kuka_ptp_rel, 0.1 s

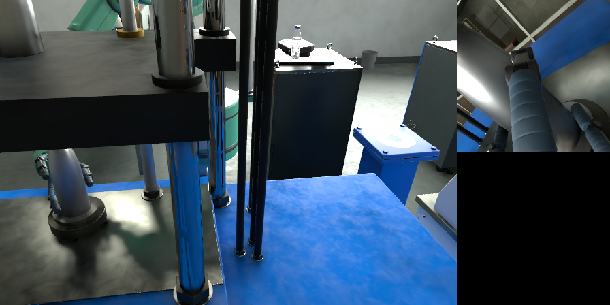R joints 51 13 69 66 103 82 -149, 706 -382 145, 91 41 0, 41 -91 0, 104. Torso joints 164. Camera 1440 -71 644, -86 12 -49, 13 99 0

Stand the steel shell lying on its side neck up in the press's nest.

PTP_REL {A1 -0.02, A2 0.07, A3 0.10, A4 -0.10, A5 0.16, A6 0.20, A7 -0.23}
GRIP(110.5)
